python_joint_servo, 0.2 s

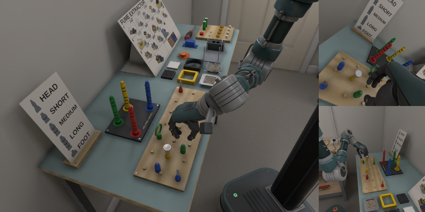R joints 6 10 -32 114 -26 -106 71, 440 -110 924, 0 -1 -100, 67 -75 1, 22, tips 14 28 124, 24 65 125, 7 66 125, -10 41 66, -21 39 60. Torso joints 840. Base. Camera 639 293 1487, -22 -69 -69, -93 36 -7
arm.servo_j([0.108, 0.178, -0.558, 1.994, -0.459, -1.848, 1.241])
arm.gripper.move(0.022)
arm.move_thumb(0.014, 0.028, 0.124)
arm.move_index(0.024, 0.065, 0.125)
arm.move_middle(0.007, 0.066, 0.125)
arm.move_ring(-0.010, 0.041, 0.066)
arm.move_little(-0.021, 0.039, 0.060)
torso.move(0.840)
base.move(0.000, 0.000, 0.000)

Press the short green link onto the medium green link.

arm.servo_j([0.083, 0.194, -0.569, 1.922, -0.449, -1.764, 1.300])
arm.move_thumb(0.015, 0.028, 0.124)
arm.move_index(0.023, 0.066, 0.125)
